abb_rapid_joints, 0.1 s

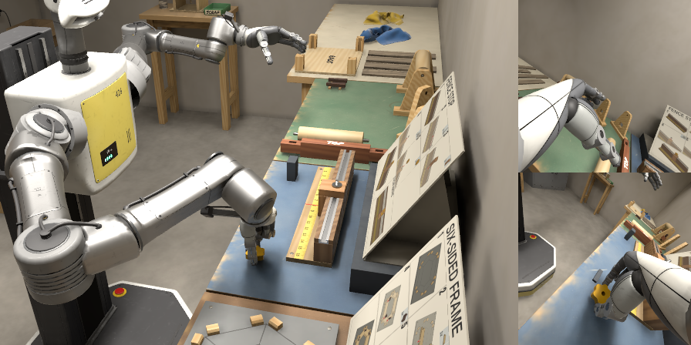R joints 60 68 -52 118 109 -65 -38, 543 -191 28, 0 -1 -100, -9 100 -1, 23, tips 14 22 134, 16 75 135, 7 48 68, -11 46 61. L joints -57 74 53 139 29 -22 126, 461 479 265, 72 -59 -38, -68 -70 -22, 104, tips 9 10 133, 25 -112 135, 6 -113 135, -11 -113 131. Torso joints 579. Base. Camera 808 -1088 750, -24 84 -49, 97 26 -2
T_ROB_R: MoveAbsJ [59.6,68.2,-52.3,117.9,109.5,-65.2,-38.3], vmax, fine, tool0;
T_ROB_R: g_MoveTo 23.3;
T_ROB_R: Set_thumb [13.9,22.0,133.9];
T_ROB_R: Set_index [16.0,75.0,135.1];
T_ROB_R: Set_middle [7.0,47.9,68.2];
T_ROB_R: Set_ring [-10.7,45.6,60.9];
T_ROB_L: MoveAbsJ [-56.5,74.3,52.6,138.9,29.3,-22.0,126.3], vmax, fine, tool0;
T_ROB_L: g_MoveTo 103.7;
T_ROB_L: Set_thumb [8.8,9.9,133.1];
T_ROB_L: Set_index [24.9,-112.5,134.8];
T_ROB_L: Set_middle [6.5,-112.5,135.3];
T_ROB_L: Set_ring [-11.3,-113.2,131.3];
Set_torso [578.8];
Set_base [0.0,0.0,0.0];

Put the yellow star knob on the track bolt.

T_ROB_R: MoveAbsJ [61.9,68.6,-50.4,117.2,112.8,-68.2,-38.8], vmax, fine, tool0;
T_ROB_R: g_MoveTo 8.4;
T_ROB_R: Set_thumb [14.8,33.3,131.9];
T_ROB_R: Set_index [18.2,64.2,133.0];
T_ROB_R: Set_middle [7.0,48.1,67.9];
T_ROB_R: Set_ring [-10.7,45.7,60.6];
